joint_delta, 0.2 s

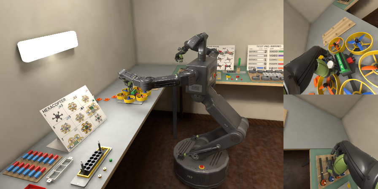R joints 93 86 -65 124 74 -92 54, 399 -394 1009, 1 0 -100, 94 -34 1, 11, tips 17 29 106, 18 65 108, 6 44 74, -10 40 66, -21 39 59. L joints 87 44 -81 63 116 -71 -54, 593 238 903, 1 -3 -100, -36 93 -3, 23, tips 15 -26 125, 23 -62 125, 7 -66 125, -10 -43 56, -22 -41 51. Torso joints 318. Base. Camera -509 1590 1590, 54 -74 -39, -83 -56 -8

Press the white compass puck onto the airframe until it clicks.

R500500500501500500500499t500500500i499499500m500500499r500500500l500500500 L498501500501500501500516t500509500i500487500m500490500r500500503l500500503 B500500500
